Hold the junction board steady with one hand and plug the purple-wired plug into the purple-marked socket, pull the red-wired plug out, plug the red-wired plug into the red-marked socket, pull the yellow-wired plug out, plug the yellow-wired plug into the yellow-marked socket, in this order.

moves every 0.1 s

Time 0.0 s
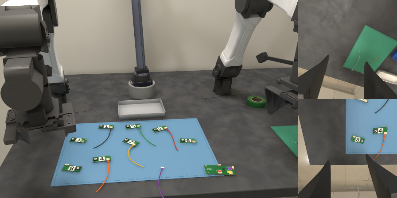C527 R445591382500600503597499522075 L588592416499600502597501523075

R500500500500500500460
R503503501500501501460
R508508501501502501460
R517512502501505502478
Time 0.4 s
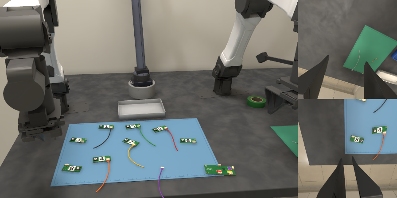C527 R447591382500600503598500520016 L588592416499600502597501523075

R528515503500507502500
R540519504498510502500
R548523504497513502500
R555524502497515502500
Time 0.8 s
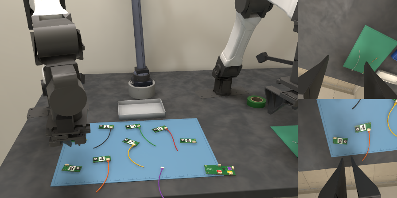C527 R462597383499600499600501506016 L588592416499600502597501523075

R558522499496516502500
R559520497495516501500
R561519496493516501500
R562520498494516500500
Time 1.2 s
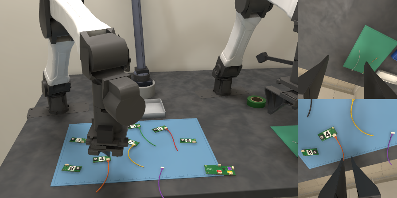C527 R481603383497600495599502488016 L588592416499600502597501523075

R563523500494515500500
R557523502495514500500
R548521503497512501500
R534515503498509501500
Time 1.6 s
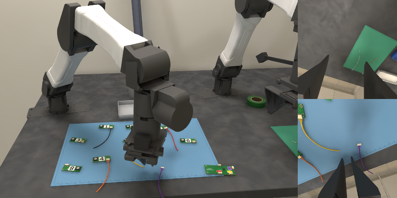C527 R502610384496599490595501470016 L588592416499600502597501523075

R523511502
R513507502
hold
hold
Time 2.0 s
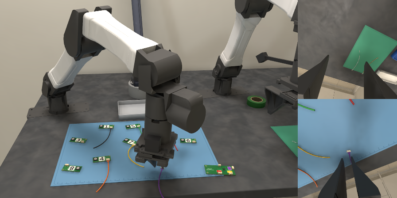C527 R508612385496599489594500466016 L588592416499600502597501523075

hold
R504502500498502500500
R506501500497503499500
R505504501
R501507502
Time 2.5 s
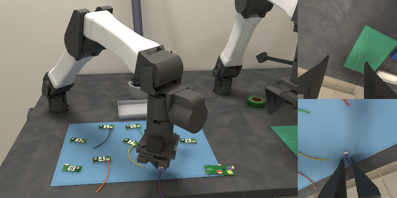C527 R509613384496599487593499464016 L588592416499600502597501523075

R500507502
R500507501499500501500
R498508501500500502500
R497511502501500502500
R497512502
hold
R498512503501500503500
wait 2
R497510501
R497509500501500502484
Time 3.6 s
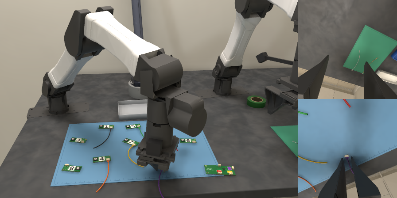C527 R509615385496599487593499464016 L588592416499600502597501523075

hold
R497509502
hold
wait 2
R501495502500500501500
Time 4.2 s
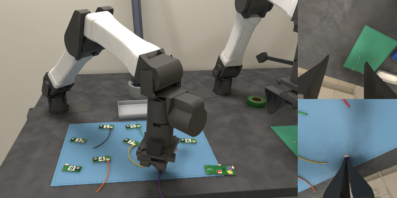C527 R509615385496599487593499464004 L588592416499600502597501523075

R505482504498499499500
R506478513497495499500
R506480523497491499500
R507482532497488500500
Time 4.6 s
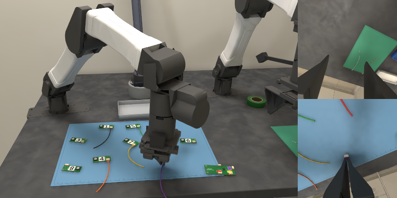C527 R511612389496599487595499469004 L588592416499600502597501523075

R508487534496487499500
R508494535496487499500
R506501534497488500500
R504505525497491500500
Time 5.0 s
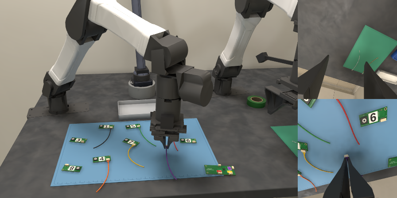C527 R514610402499599484599498484004 L588592416499600502597501523075

R502506515498494500500
hold
R501497502
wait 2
R500497499499500498500
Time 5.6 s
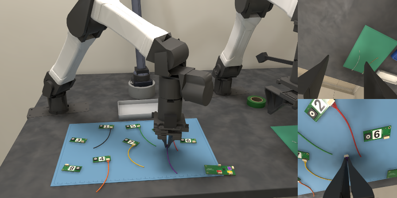C527 R514613406499599483599499489004 L588592416499600502597501523075

R500499498500501498500
R501499498500502497500
R501499498
R500500498
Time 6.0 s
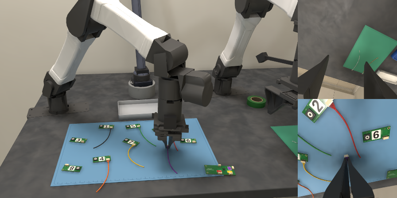C527 R514614406500599484599498488004 L588592416499600502597501523075

R500500498500501498512
hold
hold
R500497499500501498500
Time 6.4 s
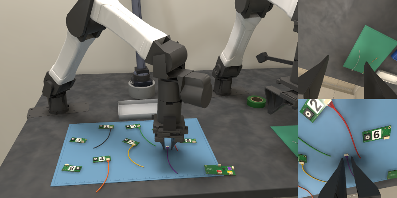C527 R514614406501599484599497487016 L588592416499600502597501523075

hold
hold
hold
R500493500
R500489501
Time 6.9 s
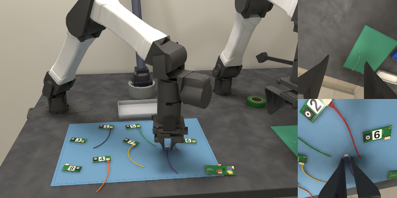C527 R514614406501599484599497487016 L588592416499600502597501523075

R500485501
R500483501
R501484500
hold
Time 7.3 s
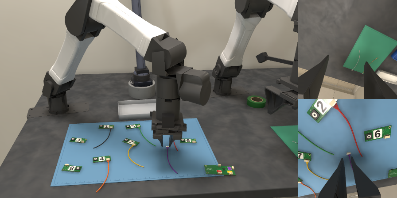C527 R513612407500599485599498487016 L588592416499600502597501523075

R504489499
hold
R503490498 L499500499500501500471
R502494499499500499500 L496502496500505500500
R502497500499500500503 L491505491499510500500
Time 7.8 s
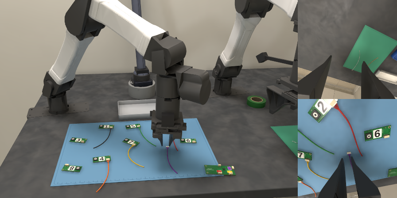C527 R513612407500599485599498487016 L588592416499600502597501522064

R501492497499500499500 L481508485499520500500
R502484497498500498500 L473511480499529500500
R503477498 L464514475499539500500
R501470497497498498500 L458516471499547500500
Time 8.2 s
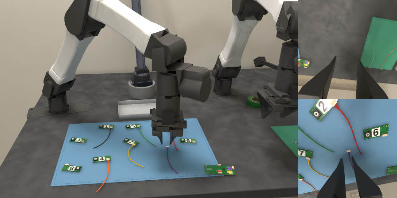C527 R513610407500599484599498487019 L581595412499600502600501495046

R502463500492486494500 L454517468498551500500
R502457501485473490500 L453517467499553500500
R503450502478463488500 L452518469499553499500
R502448502473459488500 L453519471500553499500
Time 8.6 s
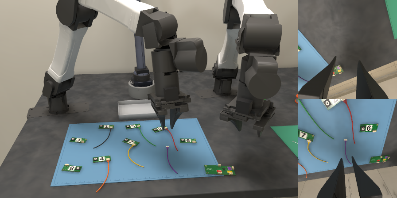C527 R514596407516595472598489516019 L562601400499600501571501429046

R497449504469458490500 L452519472501553499500
R489454508467460493500 L453517471500552499500
R478466515464463495500 L459514475500545499500
R468479521461465496500 L466512480501537499500
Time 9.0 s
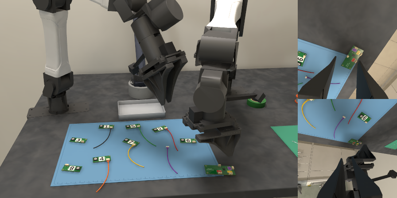C527 R513580408543578454578494562019 L547606391500600501519501402046

R462491526458468497500 L475510485501524499500
R461497526457472498500 L485509491501512499500
R463501526458477499500 L492507496
R466503524462483500500
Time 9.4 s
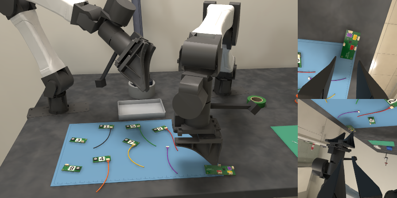C527 R500575418567546442548532582019 L538608386500600501492501400046

R470505521476490500500
R474507517490496501500
R482505512498499501500 L499504500
R488505508
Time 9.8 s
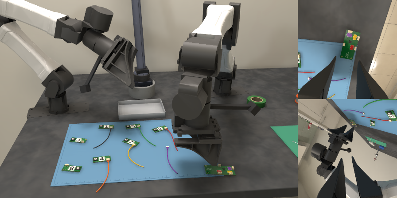C527 R489576426575530440539553575019 L538608385500600501492501400046

hold
R495506502
hold
hold
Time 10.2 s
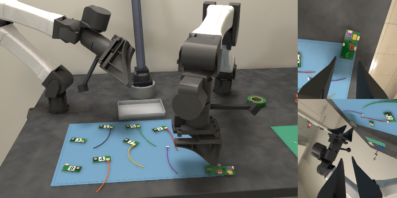C527 R488576427575530441538554575019 L538608385500600501492501400046

hold
L501509500502501500500
L503514500503500501500
L502518501503501502500
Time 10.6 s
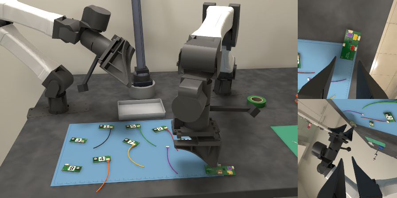C527 R488576427575530441538554575019 L538610385499600502492501400046

L502520501503502502500
L503522501504502502500
L503520500504502502500
L502517500503501502500
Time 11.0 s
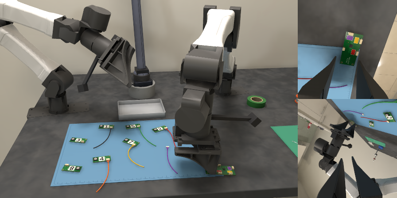C527 R488576427575530441538554575019 L539615385497600505490504401046

L501515501503501502500
L501513501502501501500
L501511501
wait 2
L500504500501501500500
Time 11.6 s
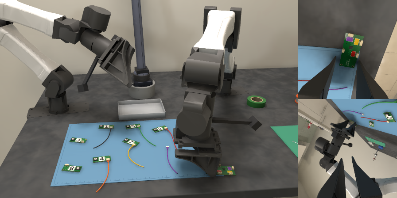C527 R488576427575530441538554575019 L538616385496600505489505401046

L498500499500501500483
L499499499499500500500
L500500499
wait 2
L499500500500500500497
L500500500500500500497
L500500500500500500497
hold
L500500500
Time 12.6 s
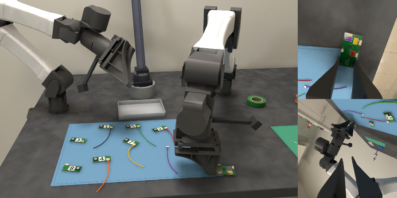C527 R488576427575530441538554575019 L538616385496600504489504401031

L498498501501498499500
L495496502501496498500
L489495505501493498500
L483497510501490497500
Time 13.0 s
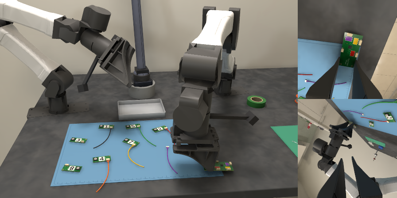C527 R488576427575530441538554575019 L537614386496600505494504400031

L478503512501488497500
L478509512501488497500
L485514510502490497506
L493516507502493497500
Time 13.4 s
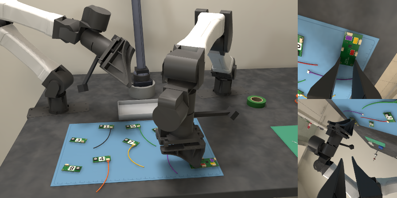C527 R488576427575530441538554575019 L529615390499600506509506401028

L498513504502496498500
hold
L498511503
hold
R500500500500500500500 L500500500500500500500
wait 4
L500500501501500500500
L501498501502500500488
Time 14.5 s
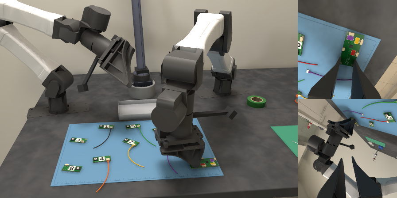C527 R488576427575530441538554575019 L529615390499600505511506401028

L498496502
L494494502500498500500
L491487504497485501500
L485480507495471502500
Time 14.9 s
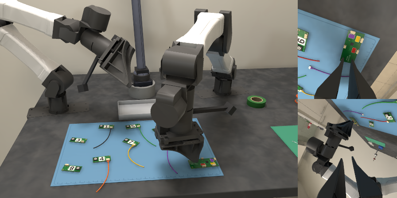C527 R488576427575530441538554575019 L529613391499600506513506401016

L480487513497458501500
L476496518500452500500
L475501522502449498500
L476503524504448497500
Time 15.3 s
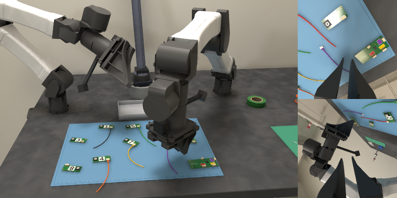C527 R488576427575530441538554575019 L521611397497600503569504428016

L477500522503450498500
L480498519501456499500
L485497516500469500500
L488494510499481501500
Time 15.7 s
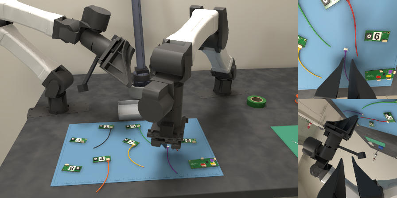C527 R488576427575530441538554575019 L515612404498600505597503477016

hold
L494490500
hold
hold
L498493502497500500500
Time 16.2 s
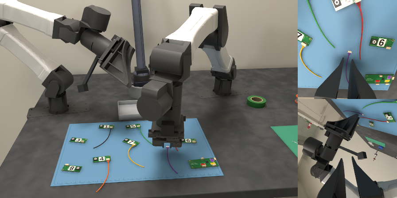C527 R488576427575530441538554575019 L514612405498600505599503484016

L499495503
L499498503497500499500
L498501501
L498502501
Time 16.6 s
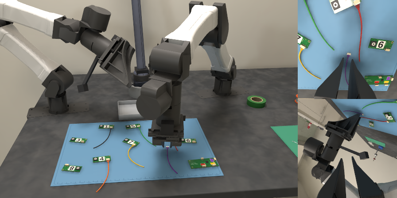C527 R488576427575530441538554575019 L514613406499600503599501483016

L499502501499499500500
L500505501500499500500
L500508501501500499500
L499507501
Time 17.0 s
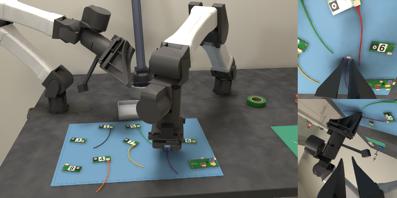C527 R488576427575530441538554575019 L514615407500600504599501484016

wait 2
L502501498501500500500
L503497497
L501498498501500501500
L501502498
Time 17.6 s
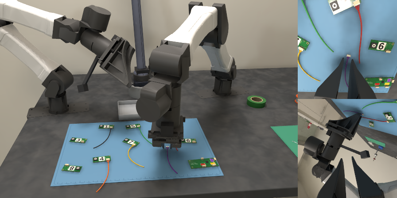C527 R488576427575530441538554575019 L514614406499600504599501484016

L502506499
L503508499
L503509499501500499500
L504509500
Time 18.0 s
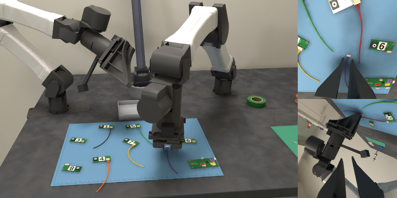C527 R488576427575530441538554575019 L515615406499600504599502484016

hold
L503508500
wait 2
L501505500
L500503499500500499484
